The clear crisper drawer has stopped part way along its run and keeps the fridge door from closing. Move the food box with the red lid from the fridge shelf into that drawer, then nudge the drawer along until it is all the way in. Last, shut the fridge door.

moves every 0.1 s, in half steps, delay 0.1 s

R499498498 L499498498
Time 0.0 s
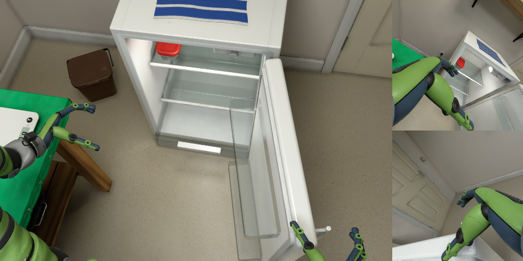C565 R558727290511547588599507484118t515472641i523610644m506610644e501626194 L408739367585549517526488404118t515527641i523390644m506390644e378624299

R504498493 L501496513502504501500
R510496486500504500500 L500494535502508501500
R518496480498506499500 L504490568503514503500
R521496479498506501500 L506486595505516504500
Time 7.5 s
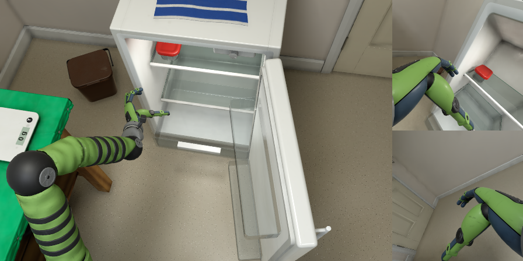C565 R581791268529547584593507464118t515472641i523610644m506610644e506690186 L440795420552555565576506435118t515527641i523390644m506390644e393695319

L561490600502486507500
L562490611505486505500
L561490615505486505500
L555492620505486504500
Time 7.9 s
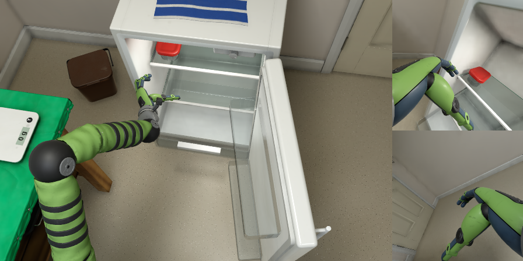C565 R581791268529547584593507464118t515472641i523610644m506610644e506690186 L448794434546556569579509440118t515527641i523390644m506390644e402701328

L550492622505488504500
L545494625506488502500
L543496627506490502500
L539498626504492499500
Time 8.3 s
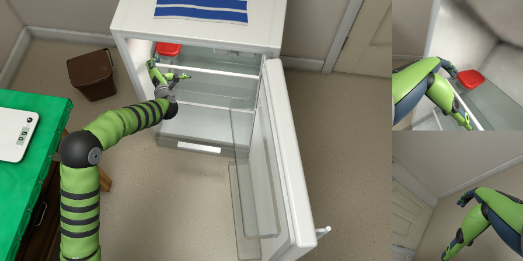C565 R581791268529547584593507464118t515472641i523610644m506610644e506690186 L458793458538556574584512447118t515527641i523390644m506390644e414713339

L536500621502494499500
L531498611501494498500
L527498589
L519496566
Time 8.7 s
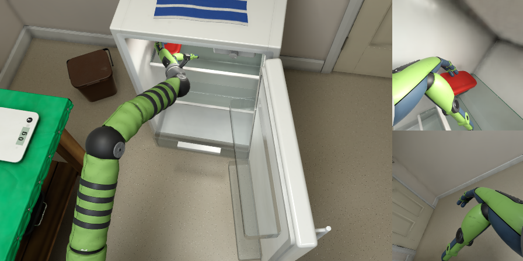C565 R581791268529547584593507464118t515472641i523610644m506610644e506690186 L465793479535555576586512451118t515527641i523390644m506390644e423729349

L508496538
hold
hold
hold
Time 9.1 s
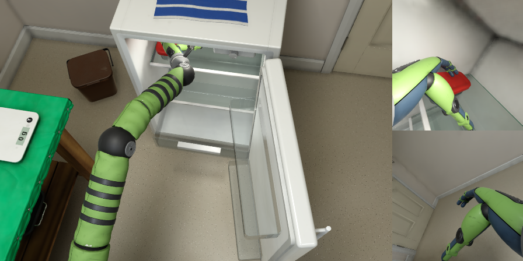C565 R581791268529547584593507464118t515472641i523610644m506610644e506690186 L467793488534555576587512452118t515527641i523390644m506390644e427738353

hold
hold
L501496498
L502496499
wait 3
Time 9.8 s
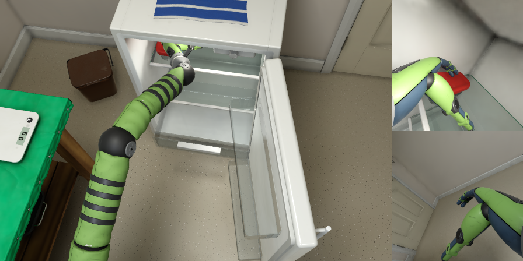C565 R581791268529547584593507464118t515472641i523610644m506610644e506690185 L467793488535555576587512452118t515527641i523390644m506390644e427738353

L500504508
L502514515
L503526518
L502528513
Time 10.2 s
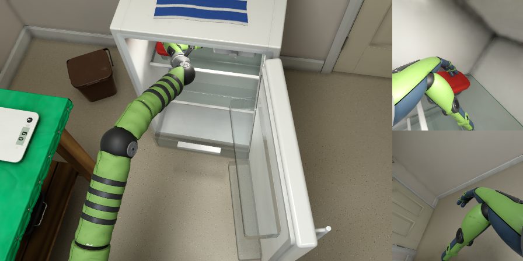C565 R581791268529547584593507464118t515472641i523610644m506610644e506690186 L468795490535555576587512452118t515527641i523390644m506390644e427740354

L500524506
L500518500
L509508492
L521506485
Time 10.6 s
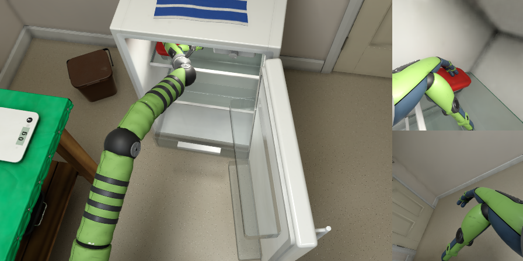C565 R581791268529547584593507464118t515472641i523610644m506610644e506690185 L468799491534554577587513452118t515527641i523390644m508389643e429745355

L533504478
L543502473m497503501
L544502471m497505501
L539498474
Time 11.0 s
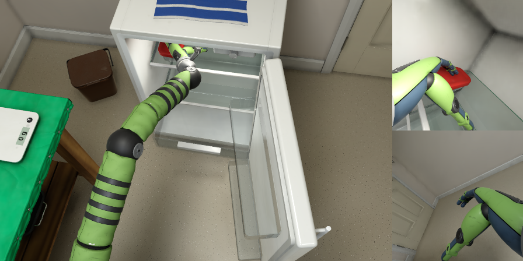C565 R581791268529547584593507464118t515472641i523610644m506610644e506690186 L473799488534554577587513452118t515528641i523390644m508386643e431744354

L523480484m497506501
L510460488501500498500m496506501
L477450479502494499500m497505501
R499498498 L444450463506488500500m501500500
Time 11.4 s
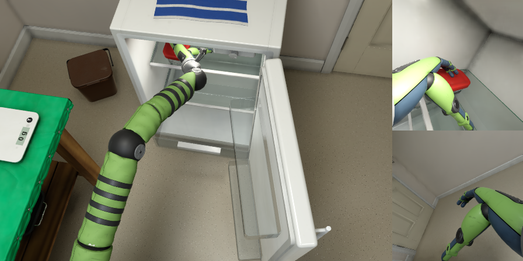C565 R581791268529547584593507464118t515472641i523610644m506610644e506690186 L477796485534554577587513452118t515528641i523390644m504392644e433742353

L422468451504478499500m502498499
L420482446501470496500m502497499
L433496450496466493500
L446504456492464491500
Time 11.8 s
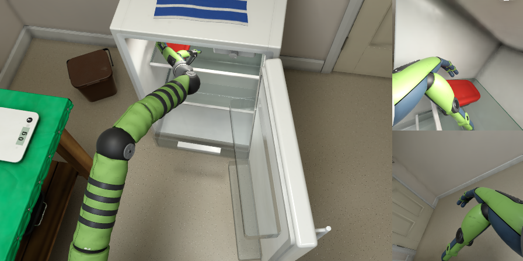C565 R581791268529547584593507464118t515472641i523610644m506610644e506690185 L464791478524552582593513464118t515528641i523390644m506390643e428731349

L460514464489466488500
L471522471487468486500
L481524480487472486500
L487522486491478489500
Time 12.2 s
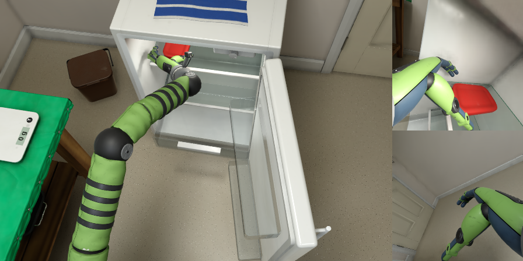C565 R581791268529547584593507464118t515472641i523610644m506610644e506690186 L456794472512556582598504483118t515528641i523390644m506390643e427729348

L494514490493486494500
hold
hold
hold
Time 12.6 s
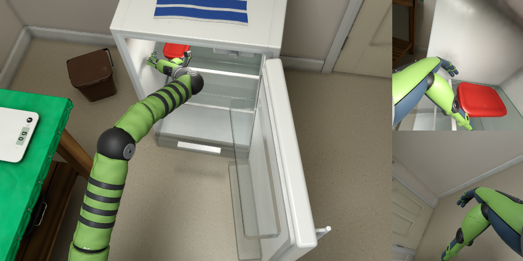C565 R581791268529547584593507464118t515472641i523610644m506610644e506690186 L455797471507559581600500491118t515528641i523390644m506390643e428732349

L502504513
L506512529498502499500
L510522546
L511526555t500497501i500503500m500503500
L512528560t500496502m500502501
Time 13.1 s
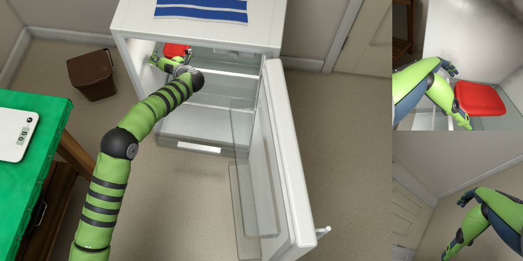C565 R581791268529547584593507464118t515472641i523610644m506610644e506690185 L456799475508559580600500490118t515528641i523390644m506390643e430737351

L515528558t500486505i500510502m500507501
L513524549t500499500i500501500m500501500
L510518538t500503499
L506508523t500507498i500496499
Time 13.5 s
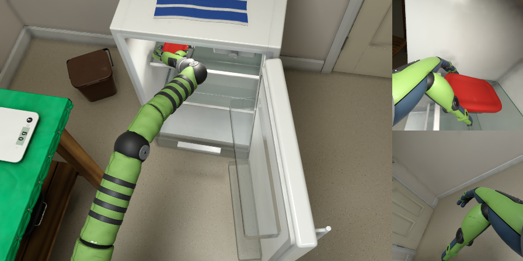C565 R581791268529547584593507464118t515472641i523610644m506610644e506690185 L459804485508560580600500490108t515519644i523397645m506395644e435753356

L504502509
hold
Lt500495501i500502500m500503500
Lt500492501i500504500m500505500
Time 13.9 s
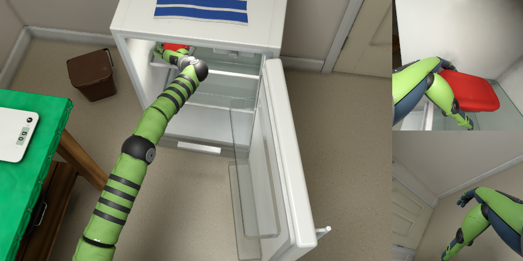C565 R581791268529547584593507464118t515472641i523610644m506610644e506690185 L459806488508560580600500490117t515525642i523393644m506393644e437761357

Lt500493501i500504500m500505500
Lt500494500i500505500m500505500
Lt500496503i500505500m500505500
Lt500495500i500505500m500505500
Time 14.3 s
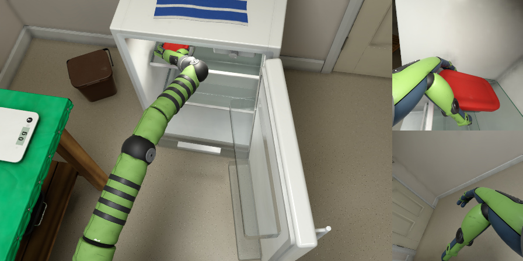C565 R581791268529547584593507464118t515472641i523610644m506610644e506690185 L459806488508559580600500490103t515516643i523398644m506399644e437761357

Li500505500m500505500
Lt500500501i500499500m500505500
Lt499503501i500498500m500505500
Lt500501500m500505500
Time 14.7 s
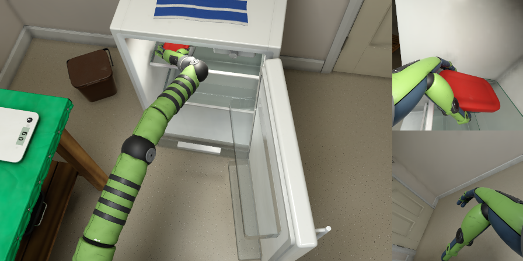C565 R581791268529547584593507464118t515472641i523610644m506610644e506690185 L459806488508559580600500490095t515513644i523402644m506405644e437761357

Lt500492502i500505501m500501500
Lt500475506i499514501m500506500
Lt500464506i499523501m500511499
Lt500467503i498526500m500514498
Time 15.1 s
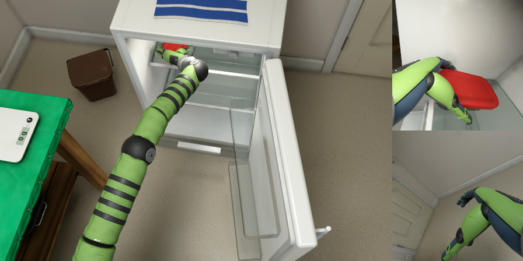C565 R581791268529547584593507464118t515472641i523610644m506610644e506690185 L459806488508559580600500490096t515513646i523398644m506405644e437761357

Li498527500m500515498
Lt501476502
L499496498i498524500
L500484494
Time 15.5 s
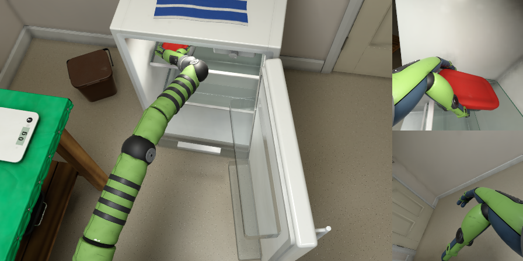C565 R581791268529547584593507464118t515472641i523610644m506610644e506690185 L459806488508560580600500490086t515504647i524400643m506406644e437761357

L497472489
L496464478m500516498
L493462467
L491470458
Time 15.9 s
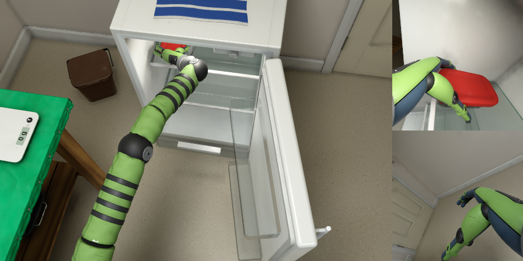C565 R581791268529547584593507464118t515472641i523610644m506610644e506690185 L459802486508559580600500490095t514509647i523396643m506403644e436756356

L489480457t502475502i498527501m500516498
L492488469i498527500
hold
Li499525500
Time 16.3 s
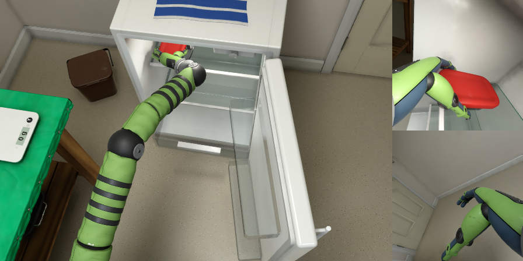C565 R581791268529547584593507464118t515472641i523610644m506610644e506690185 L458800480508559580599500490098t514514645i523397643m506404644e432743353

Li499528501m500516497
hold
hold
Lm499516498
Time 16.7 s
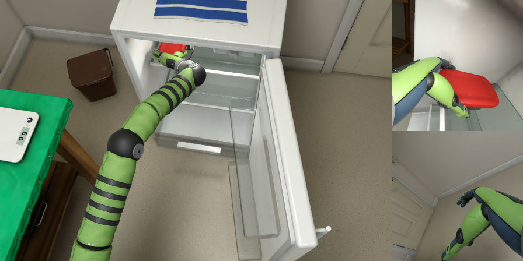C565 R581791268529547584593507464118t515472641i523610644m506610644e506690185 L458800479508559580600500490091t515506647i523397643m506404644e432743353

L499496498i498527500
L499496496
L495494480
L492492462
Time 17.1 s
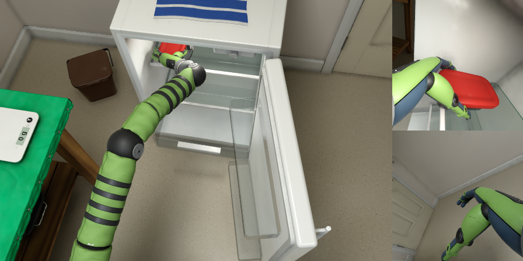C565 R581791268529547584593507464118t515472641i523610644m506610644e506690185 L458800479508559580600500490098t515513645i523397643m505404644e432743353

L489488437500502500500
L484488416499506502500t502466506i499530501m500517497
L480490395499512502500
L473498382501520502500t501475502i499528501m500516498
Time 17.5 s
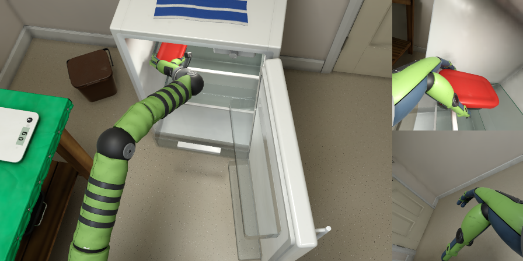C565 R581791268529547584593507464118t515472641i523610644m506610644e506690185 L456798468509559580599500488088t516505647i523398643m505405644e428732349

L473512376501530502500i499528500
L474528378499538502500
L477548390498542501500i499526500
L479566405498544501500m500515497e448466479
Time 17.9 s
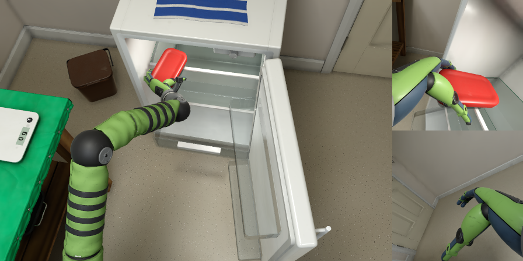C565 R581791268529547584593507464118t515472641i523610644m506610644e506690185 L452801448523559578595502470104t514518643i523395643m506403645e418714339

L485586423498544501500e459492499
L488598438498544501500
L492610454497544503500t501476502m500516498
L495618465497542503500i498528500
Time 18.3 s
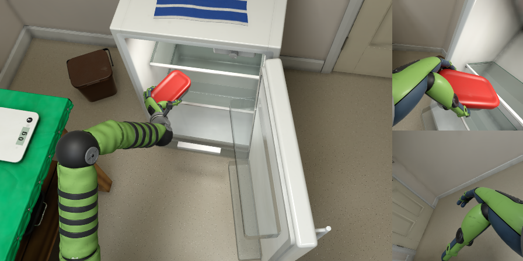C565 R581791268529547584593507464118t515472641i523610644m506610644e506690186 L450816435542560569585502447087t515504647i523399643m506405644e410711337

L498624477495542505500
L502626486495538505500t502473502i498526500
L505626497494536507500m500515497
L507628504496532507500
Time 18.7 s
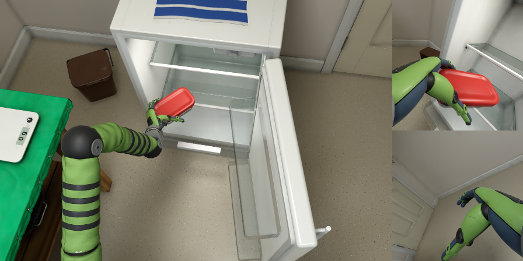C565 R581791268529547584593507464118t515472641i523610644m506610644e506690185 L451835430554563557571503430104t514517643i523394643m506402644e409721346

L509628511495528509500t502470504m500518497
L512626518497524510500t501477502i499529500
L514624525497518512500
L515622529496514513500
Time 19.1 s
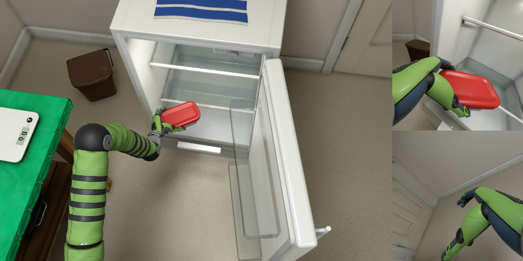C565 R581791268529547584593507464118t515472641i523610644m506610644e506690185 L453861432559568543556504417088t515506647i523400643m506406644e409737356

L517618534494510513500i498525500
L520612539494506513500i498528501m500515498
L520602539497500512500
L520590539497496510500
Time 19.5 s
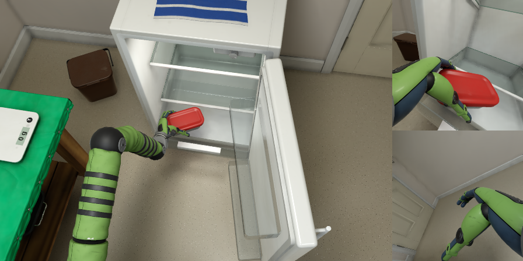C565 R581791268529547584593507464118t515472641i523610644m506610644e506690185 L456882438556574537551505414095t515510647i523396643m506404644e414756362

L519576537498492508500i498529500m500516497
L516564538498490506500
L515552535499490504500
L515544535499490504500i499526500m500514497
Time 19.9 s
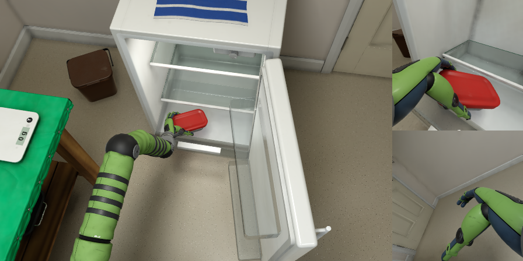C565 R581791268529547584593507464118t515472641i523610644m506610644e506690185 L459896445551577538554506416098t514514645i523398643m506405644e422771363

L515534534499490502500m500515498
L514530531499490502500
L509524527499490502500
L510522524499492502500i498529500m500516497
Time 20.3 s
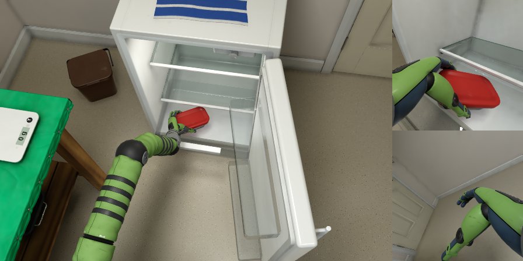C565 R581791268529547584593507464118t515472641i523610644m506610644e506690185 L461903450548578540558506419089t515506647i523398644m506405644e427781362

L508520523499492502500
L508518523500492500500
L507516521502492501500i499526500m500514497
L508512517502494501500m500515497
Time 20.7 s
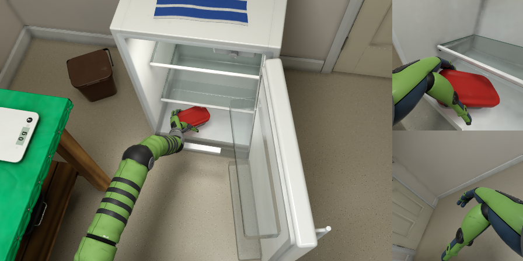C565 R581791268529547584593507464118t515472641i523610644m506610644e506690185 L463908455546578542562506422104t514518643i523396643m506403644e431788360

L506512516502494501500
L506512516500494500500
L506512516500494500500i498530500m499516498
L508514517499494502500
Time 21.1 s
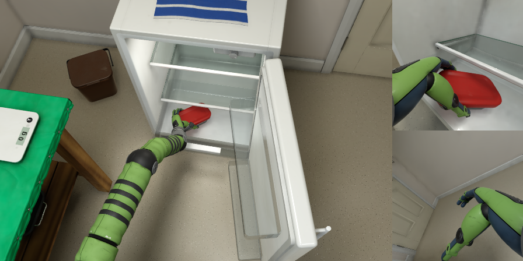C565 R581791268529547584593507464118t515472641i523610644m506610644e506690185 L464910458544578544565506424087t516504647i523399644m507406644e433794359

L508514517499494502500
L508514517499494502500i499526500m499514497
L506512516499494502500t503467506m499515497
L504512514498494501500
